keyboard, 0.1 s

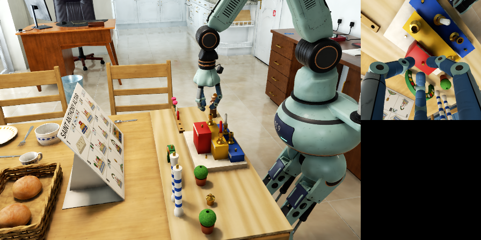R 88 464 984, 1 100 0, 36 0 -93, 23, tips 0 -20 146, 17 10 147, -17 10 147. Base. Camera 663, -1 47 88, 100 2 0

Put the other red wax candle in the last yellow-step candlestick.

> a10 f7 w20 q2
